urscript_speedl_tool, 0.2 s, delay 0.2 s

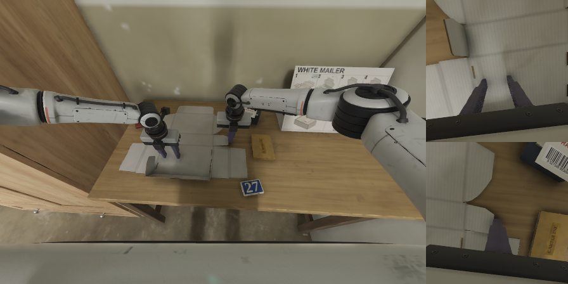R 84 536 427, 2 99 10, 100 -1 -7, 0. L -188 543 342, 2 100 8, 100 -1 -6, 51. Base. Head 0 53. Camera 559, 0 79 61, 100 0 0

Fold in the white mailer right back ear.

speedl(in_tool([0.002, -0.002, -0.008, 0.00, 0.00, 0.00]), a=5) # right
rq_move(255) # right
speedl(in_tool([0.000, 0.000, 0.000, 0.00, 0.00, 0.00]), a=5) # left
rq_move(154) # left
set_base([0.000, 0.000, 0.00])
set_head([0.00, 0.00])
